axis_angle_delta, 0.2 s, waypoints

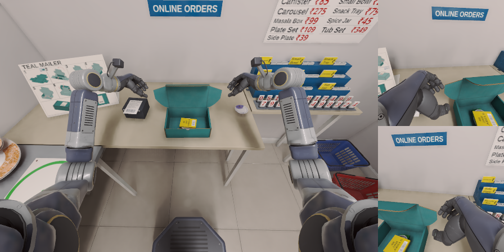R 640 -194 1089, 15 59 -79, 98 -17 6, 37, tips 15 21 124, 21 73 125, 4 73 125, -13 74 121, -27 75 109. L 637 202 1088, 17 -59 -79, -98 -19 -7, 38, tips 15 -20 125, 21 -73 125, 4 -73 125, -13 -74 122, -27 -75 109. Base. Head 0 50. Camera 108 0 1470, 64 0 -77, 0 -100 0

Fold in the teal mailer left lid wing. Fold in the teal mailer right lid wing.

right position: 5.1 0.5 -1.0; rotation: 0.10 0.95 0.29 5.4; gripper: 3.7; thumb: 0.0 0.0 0.0; index: 0.0 0.0 0.0; middle: 0.0 0.0 0.0; ring: 0.0 0.0 0.0; little: 0.0 0.0 0.0
left position: 4.8 -0.5 -1.0; rotation: -0.07 0.95 -0.32 5.8; gripper: 3.7; thumb: 0.0 0.0 0.0; index: 0.0 0.0 0.0; middle: 0.0 0.1 0.0; ring: 0.0 0.0 0.0; little: 0.0 0.0 0.0
base: 0.1 0.0 0.0
